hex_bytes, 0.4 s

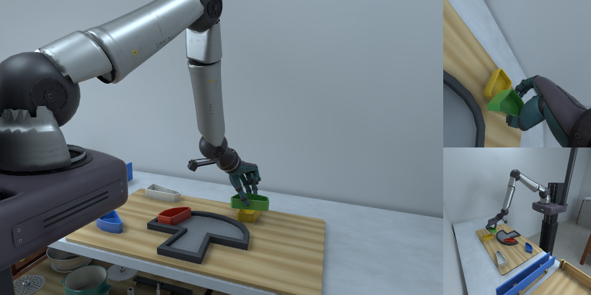R 100 397 922, 43 90 -9, 33 -7 94, 48, tips 15 13 125, 24 75 125, 6 78 125, -10 42 56, -22 41 51. Base. Camera 501, 1 25 97, 100 -3 0

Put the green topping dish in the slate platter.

B91639636800800800A63800800800800800800800800800800800800800800800800800800
